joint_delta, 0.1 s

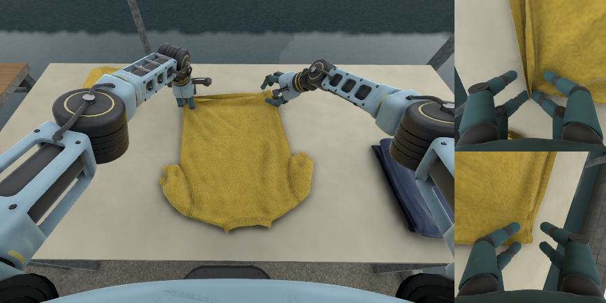R joints 75 24 -98 41 -55 33 142, 718 -154 45, 51 48 -71, 63 35 69, 30, tips 19 -23 131, 19 23 131, -19 23 131, -19 -23 131. L joints 78 0 -104 18 -88 55 -158, 702 138 27, 34 0 -94, -94 0 -34, 40, tips 19 28 131, 19 -28 131, -19 -8 130, -19 9 130. Torso joints 691. Base. Head 0 57. Camera 125 -1 578, 54 0 -84, 0 -100 0

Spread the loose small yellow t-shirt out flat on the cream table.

R509483477479484474546501t500501500i500499500m500500500r500500500 L500500500500500500500501t500500500i500500500m500510495r500489495
